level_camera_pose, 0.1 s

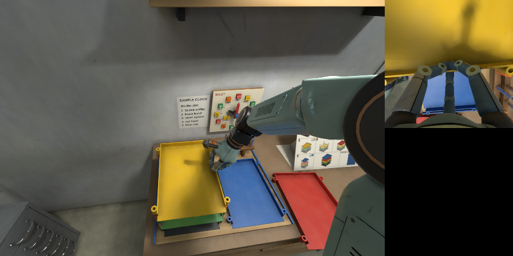R 87 508 348, -37 93 -2, 44 19 88, 0, tips 0 -5 146, 5 3 146, -10 8 146. Base. Head -8 40. Camera 710, 0 65 76, 100 0 0
R522627337463593498544519588000t500500500i500500500m500500500 B500500500 E500500

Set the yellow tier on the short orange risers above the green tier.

R522628337462593498544519588043t500530477i466481465m537476464
